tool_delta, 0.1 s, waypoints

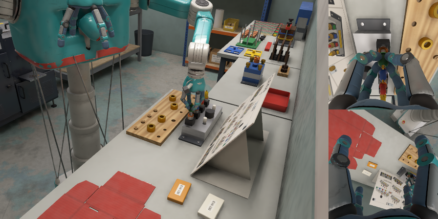R -182 193 676, 0 100 0, 68 0 73, 126, tips 0 -73 123, 72 0 123, 0 72 123, -72 0 123. L 136 504 907, 0 100 0, -95 0 -31, 13, tips 0 13 123, 13 0 123, 0 -14 123, -14 0 123. Base. Camera 1434, 3 50 87, 100 -6 0

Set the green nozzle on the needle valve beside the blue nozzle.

R500500500 L501500508501500501487t500493496i490500495m500510495r507500497 B499500500
